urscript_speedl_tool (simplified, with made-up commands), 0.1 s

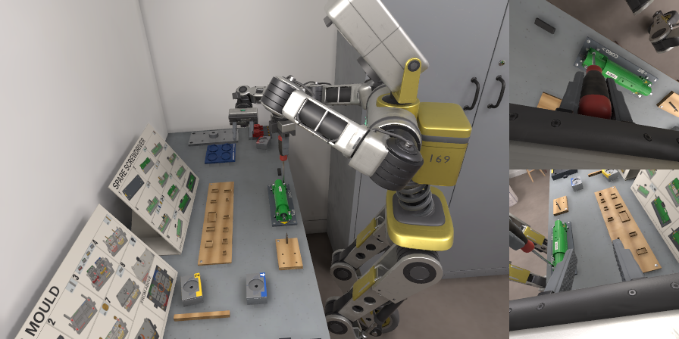R -83 566 1165, -5 47 -88, -100 0 5, 50. L 63 581 1072, 0 100 0, 31 0 -95, 29. Base. Camera 758, -4 52 85, 100 7 0

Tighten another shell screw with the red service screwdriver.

right: speedl(in_tool([0.000, 0.000, 0.000, 0.00, 0.00, 0.00]), a=5)
right: rq_move(138)
left: speedl(in_tool([0.000, 0.000, 0.000, 0.00, 0.00, 1.55]), a=5)
left: rq_move(204)
set_base([0.000, 0.000, 0.00])
